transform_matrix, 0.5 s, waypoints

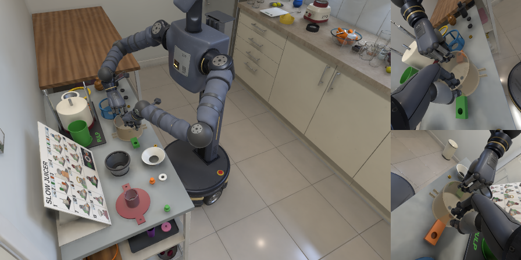R 408 -139 826, 0 0 -100, 7 100 0, 0, tips 15 41 124, 25 53 125, 5 54 125, -10 40 61, -21 40 55. L 402 -5 826, -1 0 -100, -17 99 0, 0, tips 14 -41 124, 23 -53 125, 6 -53 124, -10 -40 61, -21 -39 55. Base. Camera 775 887 1718, -47 -54 -69, -78 63 4
right matrix: -0.997 0.074 0.003 0.408 0.074 0.997 0.004 -0.139 -0.002 0.004 -1.000 0.826; gripper: 0.000; thumb: 0.015 0.041 0.124; index: 0.025 0.053 0.125; middle: 0.005 0.054 0.125; ring: -0.010 0.040 0.061; little: -0.021 0.040 0.055
left matrix: -0.985 -0.170 -0.006 0.402 -0.170 0.986 -0.003 -0.005 0.006 -0.002 -1.000 0.826; gripper: 0.000; thumb: 0.014 -0.041 0.124; index: 0.023 -0.053 0.125; middle: 0.006 -0.053 0.124; ring: -0.010 -0.040 0.061; little: -0.021 -0.039 0.055
base: 0.000 0.000 0.000

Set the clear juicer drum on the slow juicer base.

right matrix: -0.997 0.075 0.004 0.410 0.075 0.997 0.003 -0.144 -0.003 0.004 -1.000 0.927; thumb: 0.022 0.085 0.095; index: 0.019 0.034 0.114; middle: 0.005 0.034 0.112; ring: -0.010 0.041 0.058; little: -0.021 0.040 0.053
left matrix: -0.986 -0.170 -0.005 0.404 -0.170 0.986 -0.002 -0.009 0.005 -0.001 -1.000 0.927; thumb: 0.022 -0.086 0.095; index: 0.018 -0.029 0.113; middle: 0.005 -0.034 0.111; ring: -0.010 -0.041 0.057; little: -0.021 -0.041 0.052
